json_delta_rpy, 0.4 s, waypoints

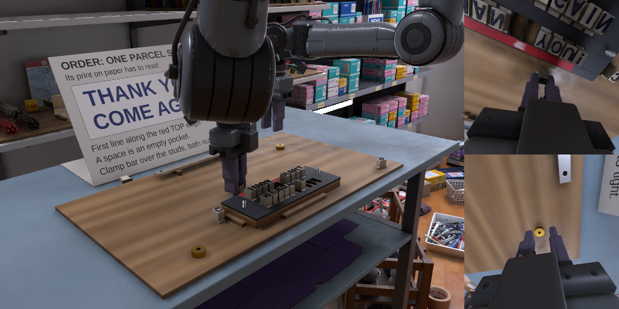R 430 -207 877, 0 0 -100, 100 -3 0, 28. L 315 36 830, 0 0 -100, -21 98 0, 15. Base. Camera -245 574 1177, 68 -65 -34, -70 -72 -3

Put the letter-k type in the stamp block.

{"left": {"position": {"x": -1.9, "y": -1.7, "z": 40.5}, "rotation": {"roll": 0.3, "pitch": -0.2, "yaw": 2.5}, "grip": 0.00}}
